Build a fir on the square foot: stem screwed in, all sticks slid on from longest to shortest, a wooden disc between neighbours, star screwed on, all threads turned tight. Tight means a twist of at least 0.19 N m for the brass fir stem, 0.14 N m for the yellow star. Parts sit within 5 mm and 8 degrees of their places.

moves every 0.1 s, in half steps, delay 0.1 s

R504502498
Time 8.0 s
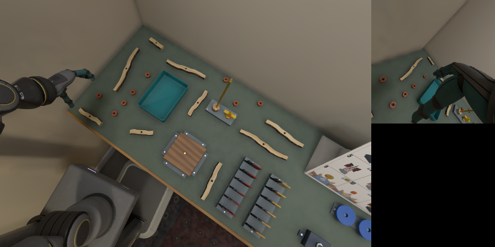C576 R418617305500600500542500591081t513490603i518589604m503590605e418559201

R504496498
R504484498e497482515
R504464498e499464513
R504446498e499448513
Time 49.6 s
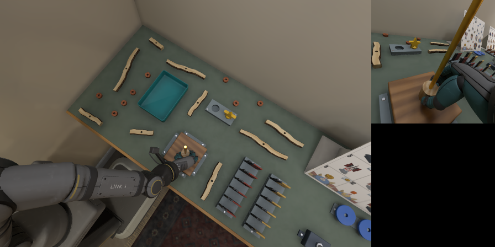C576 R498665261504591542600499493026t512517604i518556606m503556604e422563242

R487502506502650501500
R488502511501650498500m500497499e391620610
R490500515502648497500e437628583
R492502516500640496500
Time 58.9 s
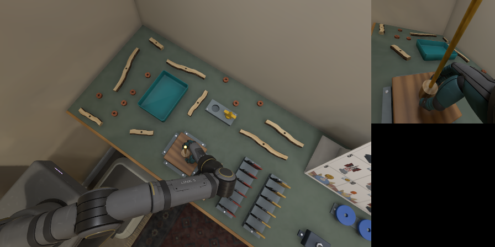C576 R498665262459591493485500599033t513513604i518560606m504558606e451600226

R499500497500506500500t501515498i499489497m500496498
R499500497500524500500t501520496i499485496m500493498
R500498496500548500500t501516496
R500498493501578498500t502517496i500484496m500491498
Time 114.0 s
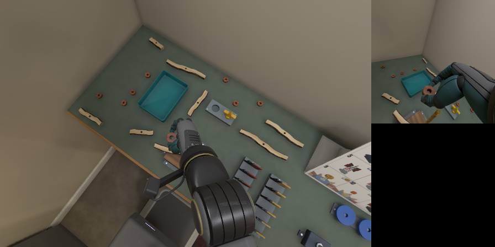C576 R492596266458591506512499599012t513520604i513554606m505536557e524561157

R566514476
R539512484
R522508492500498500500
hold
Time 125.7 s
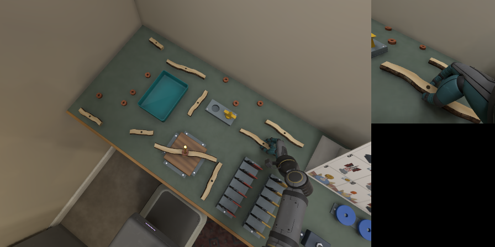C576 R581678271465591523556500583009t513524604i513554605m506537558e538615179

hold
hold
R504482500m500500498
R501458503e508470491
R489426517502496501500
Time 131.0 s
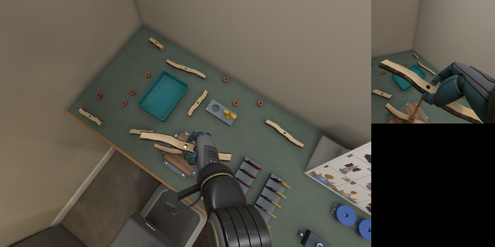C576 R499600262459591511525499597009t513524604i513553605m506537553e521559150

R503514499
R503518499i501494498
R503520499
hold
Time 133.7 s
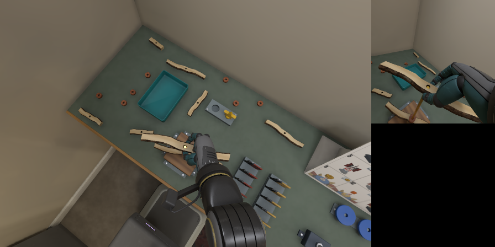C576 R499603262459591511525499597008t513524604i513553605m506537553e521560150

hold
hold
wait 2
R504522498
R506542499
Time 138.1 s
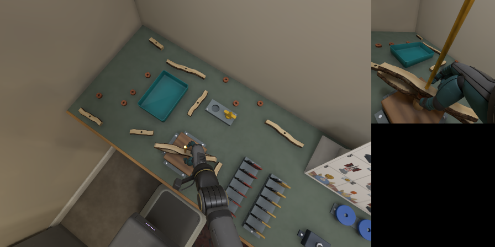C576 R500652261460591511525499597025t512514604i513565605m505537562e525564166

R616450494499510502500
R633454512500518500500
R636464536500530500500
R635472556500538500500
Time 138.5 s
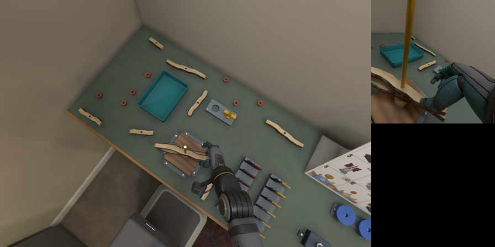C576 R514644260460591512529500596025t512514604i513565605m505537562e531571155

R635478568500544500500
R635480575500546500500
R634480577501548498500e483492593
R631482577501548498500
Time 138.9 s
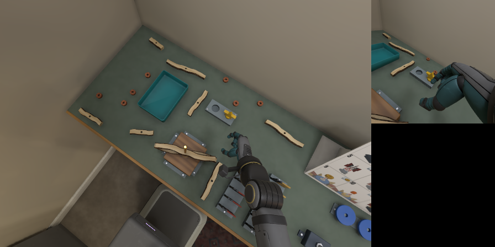C576 R535640270462590520548501588025t512514604i513565605m505537562e532572162

R623484572501546498500
R608484565501540498500
R586488551501532498500
R562492537501522498500
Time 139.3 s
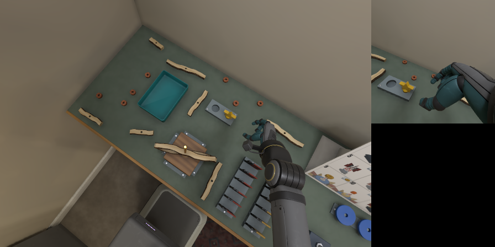C576 R554637281468590528567501574025t512514604i513565605m505537562e531575174

R536496521501514498500
R520498510
hold
hold
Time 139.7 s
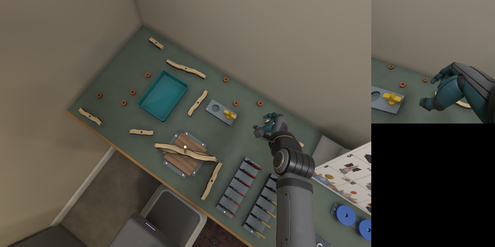C576 R561636286471590531574501567025t512514604i513565605m505537562e531576180

hold
hold
B501502500
B503509500
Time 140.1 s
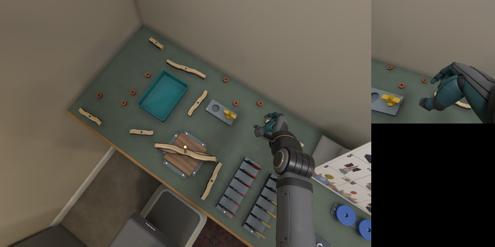C576 R562636286472591532575500567025t512514604i513565605m505537562e530576180

B506519500
B510530500
B514539500
B516547500
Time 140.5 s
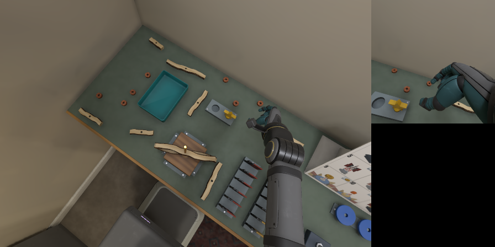C576 R556636294472591532575500567025t512514604i513565605m505537562e526576186

B518554500
B520560500
B522564500
B523567500
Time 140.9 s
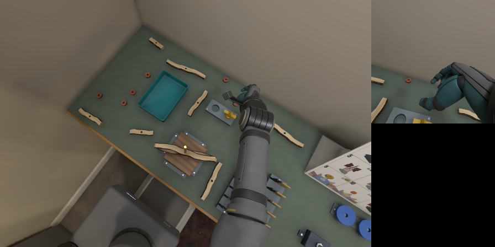C576 R541636313472591532575500567025t512514604i513565605m505537562e512576204

B523568500
B523566501
B522563501
B520559500
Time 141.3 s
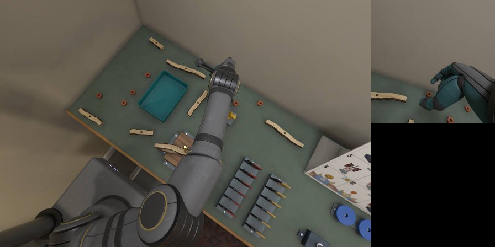C576 R524636337472591532575500567025t512514604i513565605m505537562e495576228

B518554500
B516546500
B513538500
B510528500
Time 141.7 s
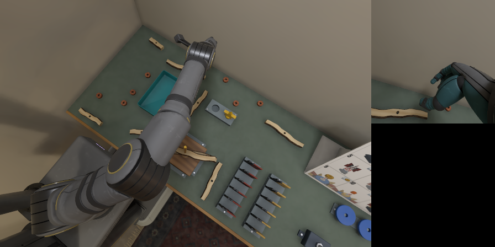C576 R510636355472591532575500567025t512514604i513565605m505537562e481576247

B506516500
B503507500
hold
hold
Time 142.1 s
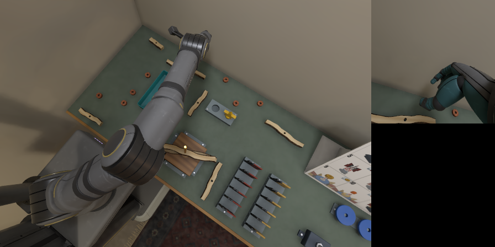C576 R507636361472591532574500567025t512514604i513565605m505537562e474575255

hold
hold
hold
hold
R514506493500506500500
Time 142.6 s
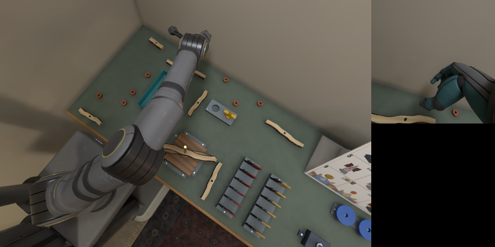C576 R507636361472591532575500567025t512514604i513565605m505537562e474575256

R530514483500514500500
R554524471500526500500
R574532459500536500500
R591540451501544498500
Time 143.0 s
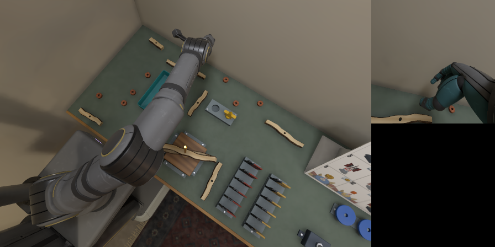C576 R512639358474591534580500560025t512514604i513565605m505537562e474575256

R600544448499550497500
R605548444499552497500
R608548443499552497500
R605554444498552499500
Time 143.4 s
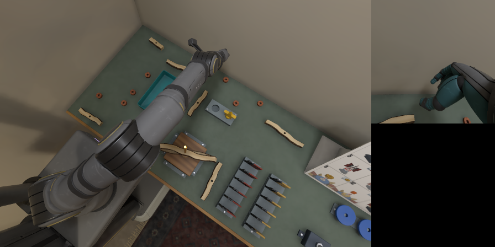C576 R527646350484591539592500538025t512514604i513565605m505537562e472574258

R601560446498548499500e504540534
R581572459498540499500e506548532
R557580470499528497500
R532572483
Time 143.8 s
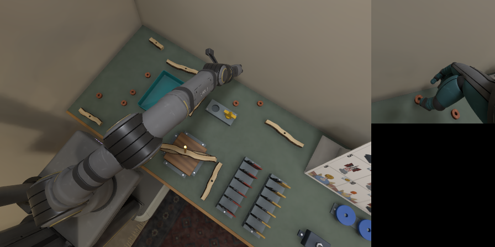C576 R542655342494591541599500515025t512514604i513565605m505537562e473579263

R515554491501508498500
R505532496
hold
hold
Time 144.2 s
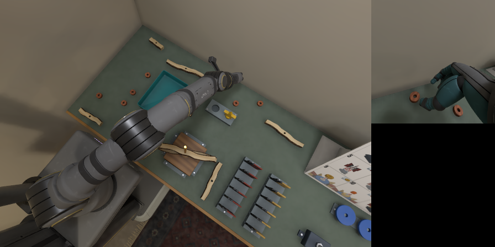C576 R545664341496591542600499510025t512514604i513565605m505537562e473585266

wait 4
R499498502
hold
R499496502
hold
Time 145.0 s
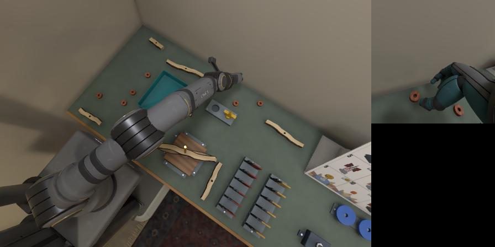C576 R545664341497591542600499510025t512514604i513565605m505537562e473585267

hold
hold
R498512506500502500500
R499528513500504500500
R498546522500508500500
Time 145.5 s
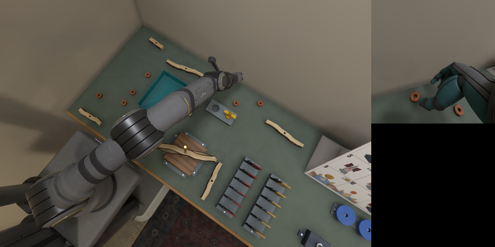C576 R545664341497591542600499509025t512514604i513565605m505537562e473585267

R498556525500510500500
R498556525
R499550521500506500500
R501540513
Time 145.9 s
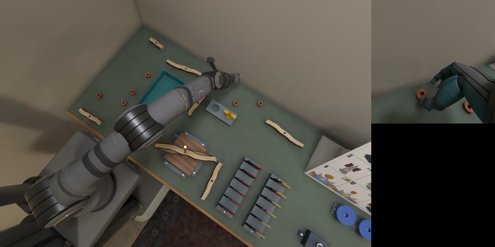C576 R544672345498591542600500505025t512514604i513565605m505537562e472592272

R499530509
R501520503
hold
hold
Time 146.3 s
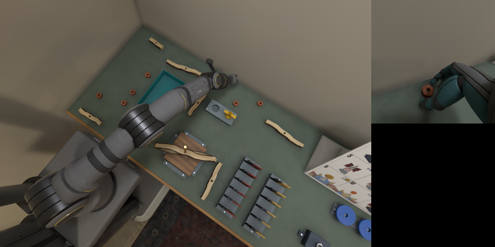C576 R544677347499591542600500504025t512514604i513565605m505537562e472597274

R500502500t500503500i500498500
Rt500505500i500496500
Ri500496500
Rt500505500i500496500
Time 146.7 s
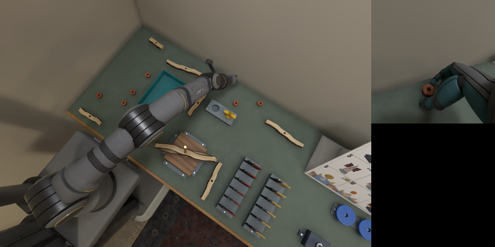C576 R544678347499591542600500504022t513515605i513562605m505537562e472598274

Rt500505500i500496500
Ri500496500
Rt499505500i500496500
Rt499505500i500496500
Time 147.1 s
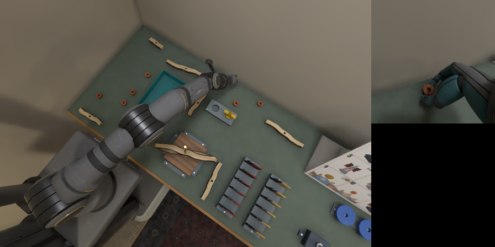C576 R544678347499591542600500504016t514519605i513558605m505537562e472598274

Rt499505500i500496500
Rt499506499i500496500
Rt499503499i500498500
Rt499505499i500497499m500500498
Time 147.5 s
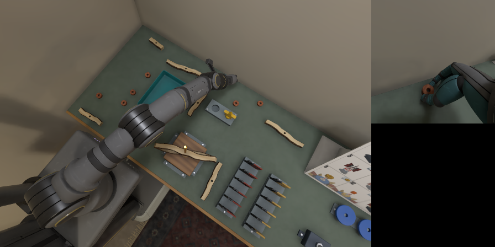C576 R544677347499591542600500504013t514521605i513556606m505537562e472598274

Rt499506499i500495499m500500497
hold
Rm500500497
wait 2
R501482498
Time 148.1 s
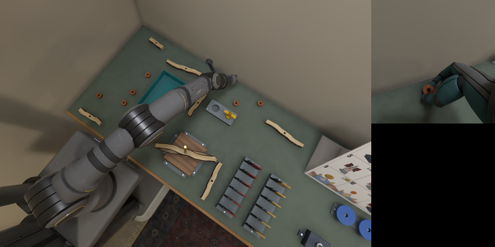C576 R544677347499591542600500504012t514522605i512555606m505537558e472598274

R501458498
R499422497500498500500
R498394492500496500500
R496374476500486500500
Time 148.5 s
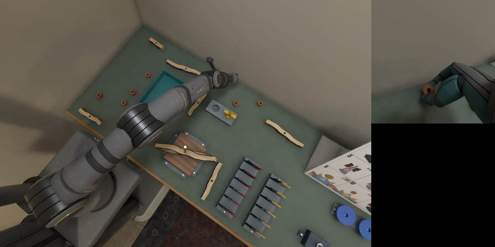C576 R544673347499591542600499504012t512522605i512555606m505537558e471594273

R494368458499476502500
R491372440499464502500e527412384
R487380428499456502500
R485386419500450500500
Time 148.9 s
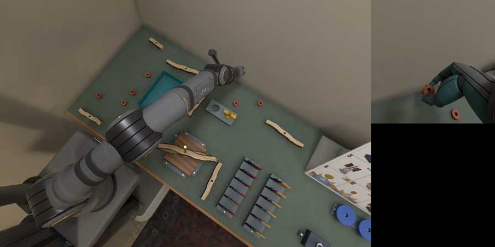C576 R544654342495591541599500513012t512522605i512555606m505537558e473580263

R484388414500446500500
R482392410500444500500
R480394406502444501500
R475396403502444501500
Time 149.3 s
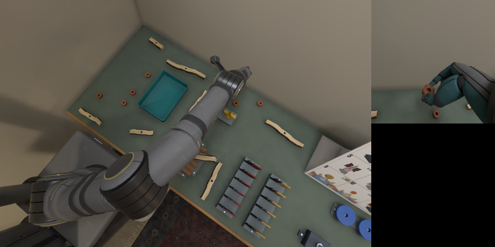C576 R541638329484591538592500539012t512522605i512555606m505537558e477573241

R471400398502444501500t502505499
R466404395502446501500e494516391
R462408392502446501500
R457412389502446501500
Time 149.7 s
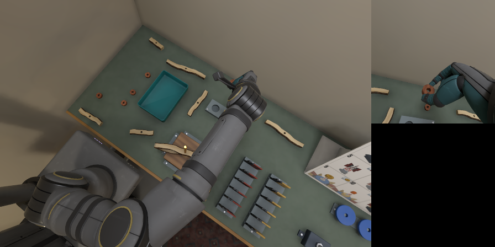C576 R536622314474591532578500563012t513522605i512555606m505537558e477573223

R455416385501446503500
R453418384501444503500
R452420383501444503500
R452420383499444502500
